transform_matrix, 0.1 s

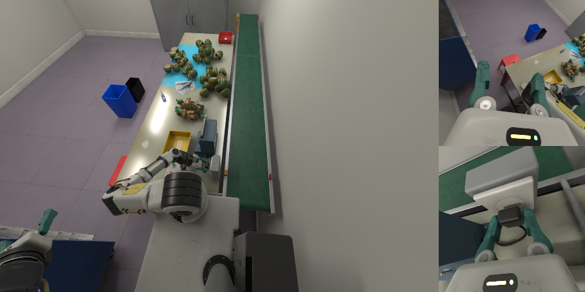R 67 -444 92, -83 -5 -56, -2 100 -6, 35. L 373 -54 521, 70 -53 -48, -60 -80 0, 72. Camera -49 -69 918, 5 -53 -85, -100 -10 0
right matrix: -0.561 -0.017 -0.828 0.067 0.044 0.998 -0.050 -0.444 0.827 -0.064 -0.559 0.092; gripper: 0.035
left matrix: 0.384 -0.599 0.702 0.373 -0.286 -0.800 -0.527 -0.054 0.878 0.001 -0.479 0.521; gripper: 0.072

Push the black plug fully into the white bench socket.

right matrix: -0.556 0.000 -0.831 0.057 0.017 1.000 -0.011 -0.444 0.831 -0.020 -0.555 0.092; gripper: 0.025
left matrix: 0.382 -0.600 0.703 0.372 -0.287 -0.800 -0.527 -0.055 0.879 0.000 -0.477 0.521
